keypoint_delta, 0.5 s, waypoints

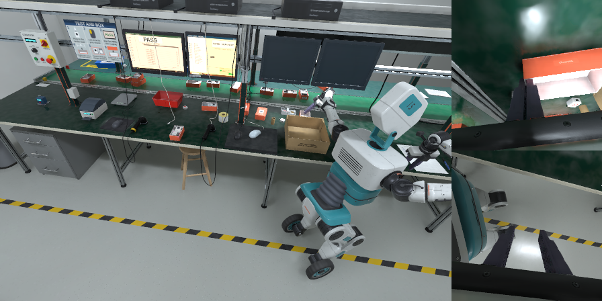R 1050 884 948, 5 97 24, 100 -3 -7, 48. L 747 1046 1813, -56 82 11, -20 0 -98, 1. Base. Camera 1838, 2 64 77, 100 -3 0

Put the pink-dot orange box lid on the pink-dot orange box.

R500500500 L572459462499490555507490542 B500500500
